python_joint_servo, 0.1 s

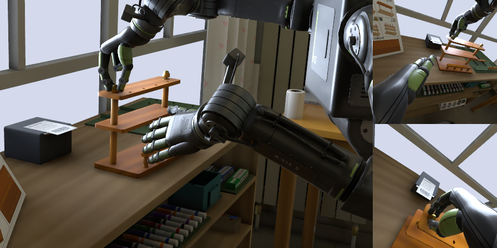R joints 93 20 -88 97 57 -101 102, 530 -64 199, 0 1 -100, 88 -48 0, 9, tips 15 35 124, 24 58 126, 6 60 126, -10 43 56, -22 42 51. L joints -5 51 11 121 102 -72 21, 336 202 158, -34 -74 -57, -93 37 7, 30, tips 56 -104 74, 27 -144 97, 4 -154 102, -18 -145 98, -40 -123 85. Torso joints 387. Base. Camera 371 1247 469, 0 -97 -26, -100 -1 6
right.servo_j([1.625, 0.351, -1.543, 1.694, 0.998, -1.764, 1.775])
right.gripper.move(0.009)
right.move_thumb(0.015, 0.035, 0.124)
right.move_index(0.024, 0.058, 0.126)
right.move_middle(0.006, 0.060, 0.126)
right.move_ring(-0.010, 0.043, 0.056)
right.move_little(-0.022, 0.042, 0.051)
left.servo_j([-0.093, 0.884, 0.191, 2.119, 1.786, -1.260, 0.358])
left.gripper.move(0.030)
left.move_thumb(0.056, -0.104, 0.074)
left.move_index(0.027, -0.144, 0.097)
left.move_middle(0.004, -0.154, 0.102)
left.move_ring(-0.018, -0.145, 0.098)
left.move_little(-0.040, -0.123, 0.085)
torso.move(0.387)
base.move(0.000, 0.000, 0.000)

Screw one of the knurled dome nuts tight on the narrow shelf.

right.servo_j([1.718, 0.213, -1.672, 1.515, 1.173, -1.875, 2.109])
right.gripper.move(0.000)
right.move_thumb(0.016, 0.040, 0.123)
right.move_index(0.023, 0.055, 0.125)
right.move_middle(0.006, 0.057, 0.125)
right.move_little(-0.021, 0.041, 0.051)
left.servo_j([-0.095, 0.882, 0.191, 2.118, 1.785, -1.259, 0.356])
left.move_thumb(0.056, -0.104, 0.075)
left.move_ring(-0.018, -0.145, 0.097)
left.move_little(-0.040, -0.124, 0.084)
torso.move(0.388)
base.move(0.000, 0.000, 0.001)
